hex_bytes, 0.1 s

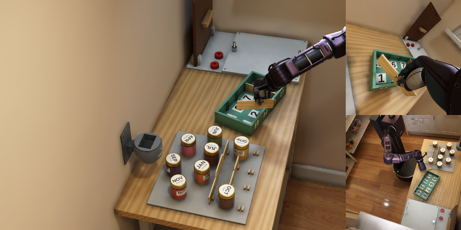R 242 1282 1512, -4 100 -1, -29 0 96, 1, tips 13 32 104, 18 47 105, 3 45 105, -11 42 102, -23 42 92. Base. Camera 1417, -3 66 75, 100 4 0

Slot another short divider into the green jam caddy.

7EA88F7F27F38038F7FFF800800800800800800800800800800800800800800800800800800
